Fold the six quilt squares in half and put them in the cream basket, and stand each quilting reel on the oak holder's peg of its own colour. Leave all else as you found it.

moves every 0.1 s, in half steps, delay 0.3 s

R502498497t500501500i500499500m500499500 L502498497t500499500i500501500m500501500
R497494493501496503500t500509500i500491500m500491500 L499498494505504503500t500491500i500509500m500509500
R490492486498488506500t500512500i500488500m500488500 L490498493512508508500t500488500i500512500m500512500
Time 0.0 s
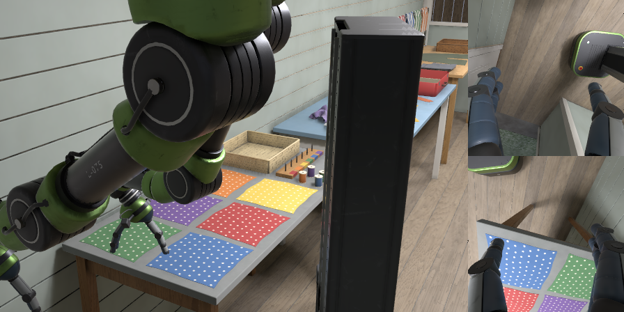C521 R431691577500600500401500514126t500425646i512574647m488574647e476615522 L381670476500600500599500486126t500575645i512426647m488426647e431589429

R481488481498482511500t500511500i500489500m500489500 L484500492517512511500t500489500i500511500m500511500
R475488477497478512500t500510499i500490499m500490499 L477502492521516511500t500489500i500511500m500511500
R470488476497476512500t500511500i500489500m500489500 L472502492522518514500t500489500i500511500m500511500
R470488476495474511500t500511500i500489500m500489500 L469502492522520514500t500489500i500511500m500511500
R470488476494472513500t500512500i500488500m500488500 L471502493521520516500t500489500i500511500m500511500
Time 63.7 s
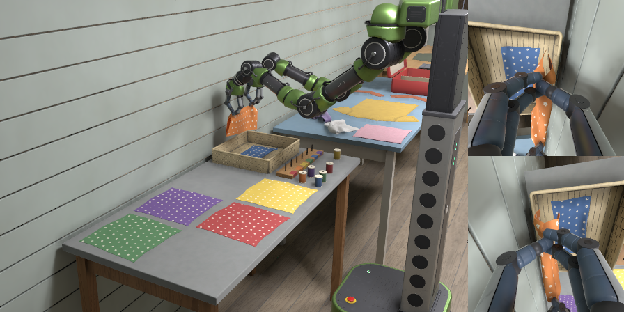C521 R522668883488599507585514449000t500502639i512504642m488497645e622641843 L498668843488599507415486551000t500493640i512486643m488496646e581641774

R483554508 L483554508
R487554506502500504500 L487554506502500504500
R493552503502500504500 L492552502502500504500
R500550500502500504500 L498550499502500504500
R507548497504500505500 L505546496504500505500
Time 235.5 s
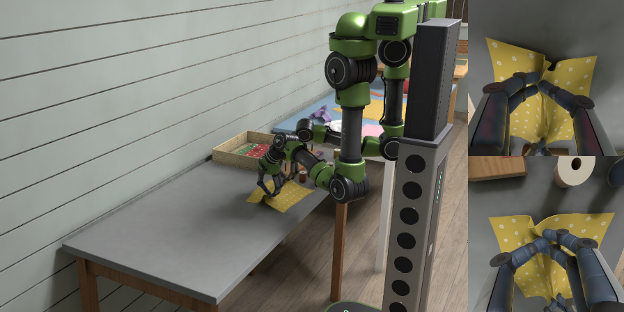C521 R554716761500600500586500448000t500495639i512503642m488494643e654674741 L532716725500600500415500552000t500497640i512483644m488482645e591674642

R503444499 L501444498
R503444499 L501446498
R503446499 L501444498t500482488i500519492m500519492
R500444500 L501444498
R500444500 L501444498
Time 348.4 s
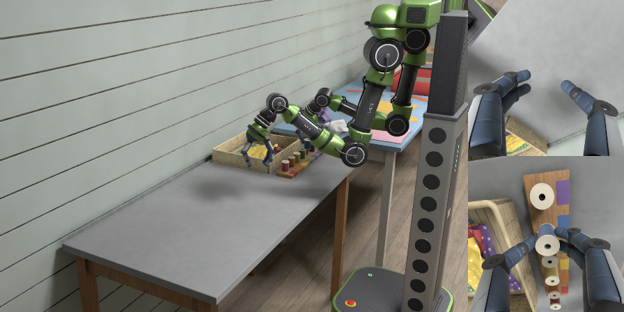C521 R587706847500600500585500447024t500479645i512520646m488521647e682674815 L521681716500600500404500473045t500532645i512469647m488470647e611672719

R500526500
R502522501
R502518501
R503510499
R503506499
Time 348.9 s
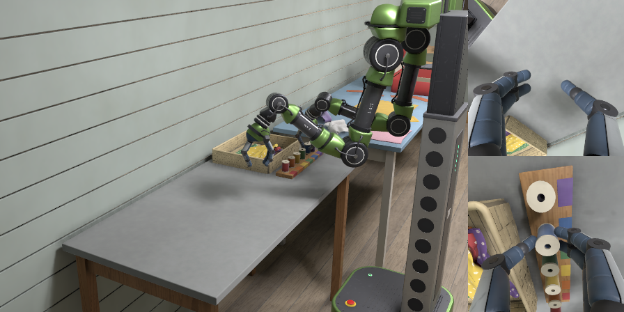C521 R587711847500600500585500447024t500479645i512520646m488521647e683674814 L521681716500600500404500473045t500532645i512469647m488470647e611672719

hold
hold
hold
Rt500507498i500494498m500492497
Rt500502499i500498499m500497499
Rt500499500i500501500m500501500
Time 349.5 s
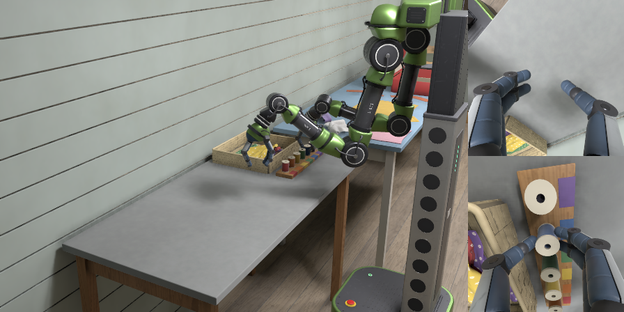C521 R587714847500600500585500447024t500479645i512520646m488521647e684674814 L521681716500600500404500473045t500532645i512469647m488470647e611672719

Rt500498500i500502500m500502500
Rt500497500i500504500m500504500
Rt500496500i500505500m500505500
Rt500490500i500510500m500510500
hold
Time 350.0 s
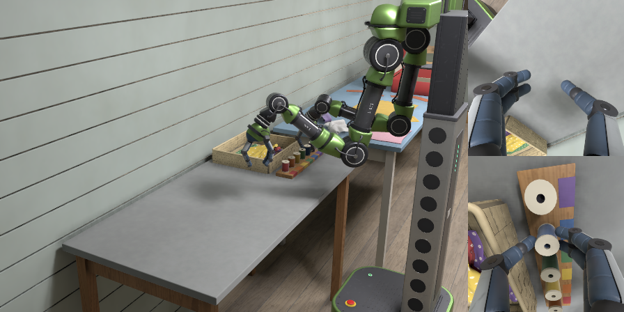C521 R587714847500600500585500447029t500477645i512522646m488523647e684674814 L521681716500600500404500473045t500532645i512469647m488470647e611672719

hold
hold
hold
hold
hold
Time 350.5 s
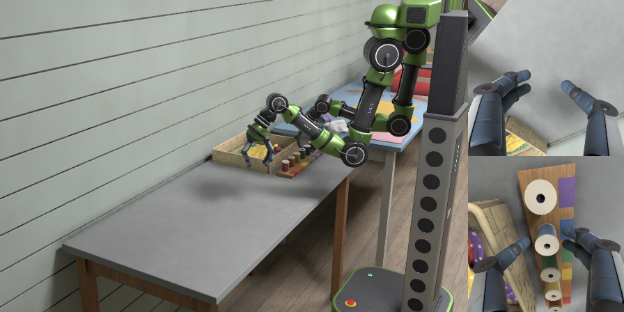C521 R587714847500600500585500447049t500466645i512532646m488533647e684674814 L521681716500600500404500473045t500532645i512469647m488470647e611672719

hold
R503496499
R503492499
R503486499
R500478500
R500464500
R500438500
R503410499502500501500
R508392495502500504500
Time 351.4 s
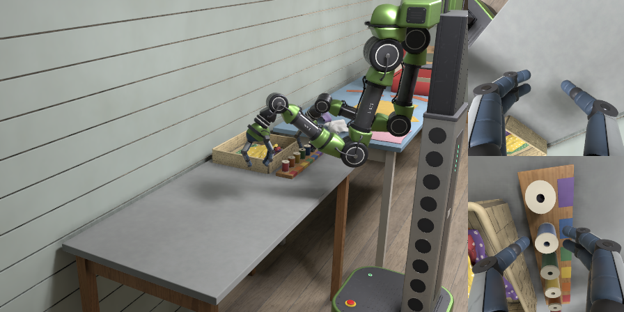C521 R587712847500600500585500447049t500466645i512532646m488533647e683674814 L521681716500600500404500473045t500532645i512469647m488470647e611672719

R514386493504502505500
R521386485504502505500
R527386480506504506500
R536388473505504508500
R543394471505504508500
